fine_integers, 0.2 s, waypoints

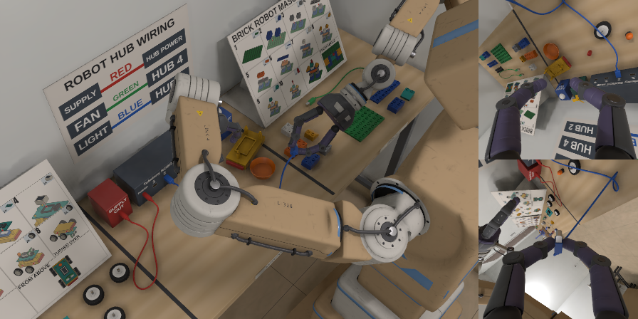R 314 138 267, 20 83 -52, -66 -27 -70, 6, tips 0 -11 146, 0 12 146. L 437 252 261, 9 -45 -89, 38 84 -39, 32, tips 0 25 146, 0 -24 146. Base. Camera -134 737 1152, 45 -42 -78, -69 -73 -1
31368,13831,26730,-19342,8845,2242,640,0,-1127,14569,0,1173,14612,43699,25239,26150,5274,28510,-6501,3202,0,2466,14588,0,-2396,14641,0,0,0

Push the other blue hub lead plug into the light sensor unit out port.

32685,11373,24519,-19109,9607,2297,0,0,3,14051,0,-536,13809,41957,20583,26371,6821,28860,-8592,3202,0,2524,14570,0,-2397,14636,1,7,1
